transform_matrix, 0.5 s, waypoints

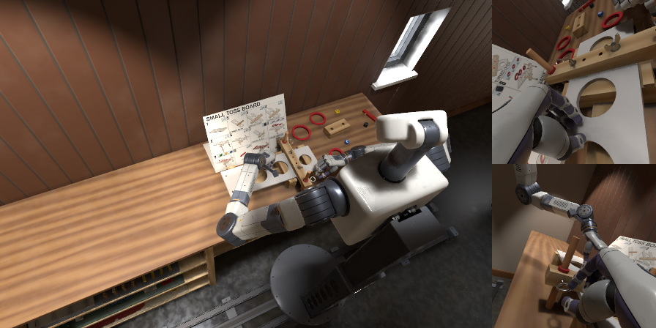R 340 -86 89, -10 69 -71, 30 70 64, 4, tips 15 33 124, 16 61 126, 6 44 74, -10 40 66, -21 40 59. L 481 116 78, 6 -9 -99, -49 86 -11, 14, tips 15 -32 124, 21 -61 126, 4 -61 125, -13 -62 122, -27 -64 109. Base. Camera -200 616 1362, 48 -27 -84, -40 -91 6
right matrix: -0.948 0.302 -0.100 0.340 0.151 0.704 0.694 -0.086 0.280 0.643 -0.713 0.089; gripper: 0.004; thumb: 0.015 0.033 0.124; index: 0.016 0.061 0.126; middle: 0.006 0.044 0.074; ring: -0.010 0.040 0.066; little: -0.021 0.040 0.059
left matrix: -0.868 -0.493 0.060 0.481 -0.497 0.863 -0.089 0.116 -0.008 -0.107 -0.994 0.078; gripper: 0.014; thumb: 0.015 -0.032 0.124; index: 0.021 -0.061 0.126; middle: 0.004 -0.061 0.125; ring: -0.013 -0.062 0.122; little: -0.027 -0.064 0.109
base: 0.000 0.000 0.000

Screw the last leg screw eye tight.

right matrix: -0.980 -0.170 -0.104 0.337 -0.194 0.690 0.697 -0.061 -0.047 0.703 -0.709 0.084; index: 0.015 0.060 0.126
left matrix: -0.868 -0.494 0.053 0.479 -0.497 0.862 -0.096 0.112 0.002 -0.110 -0.994 0.072; gripper: 0.010; thumb: 0.021 -0.036 0.124; index: 0.021 -0.061 0.125; middle: 0.004 -0.061 0.124
